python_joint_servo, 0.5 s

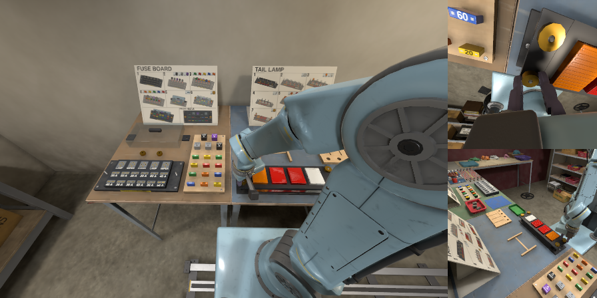R joints -48 2 -20 143 -9 41 -13, 296 129 71, -1 0 -100, 48 -88 0, 24. Torso joints 431. Base. Camera 18 186 576, 66 1 -76, 2 -100 0
arm.servo_j([-0.830, 0.042, -0.341, 2.493, -0.153, 0.716, -0.220])
arm.gripper.move(0.024)
torso.move(0.431)
base.move(0.000, 0.000, 0.000)

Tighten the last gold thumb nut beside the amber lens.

arm.servo_j([-1.051, 0.078, -0.600, 2.459, -0.113, 0.735, 0.757])
arm.gripper.move(0.014)
